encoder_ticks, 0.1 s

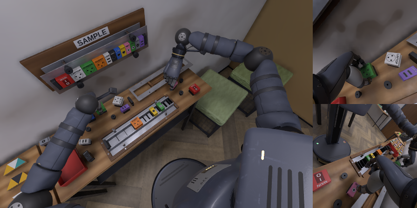R joints 95 41 -94 76 131 -89 -88, 525 -185 99, 0 0 -100, -55 83 0, 44, tips 15 6 124, 15 87 125, 6 44 75, -10 41 65, -21 40 59. L joints 85 46 -82 99 56 -75 60, 620 201 81, 0 0 -100, -100 -6 0, 25, tips 15 -18 124, 16 -72 125, 6 -43 69, -10 -40 61, -21 -40 55. Torso joints 549. Base. Camera 181 132 711, 41 -25 -88, -54 -84 -2
3131,2514,977,2917,3538,1032,1044,44,15,6,124,15,87,125,6,44,75,-10,41,65,-21,40,59,3016,2567,1114,3180,2682,1196,2729,25,15,-18,124,16,-72,125,6,-43,69,-10,-40,61,-21,-40,55,549,0,0,2048

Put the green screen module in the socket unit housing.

3115,2534,977,2866,3528,1069,1077,44,15,6,124,15,87,125,6,44,75,-10,40,66,-21,39,59,3050,2581,1115,3274,2699,1130,2793,10,17,-39,120,18,-53,120,6,-43,67,-10,-40,59,-21,-40,53,549,0,0,2048
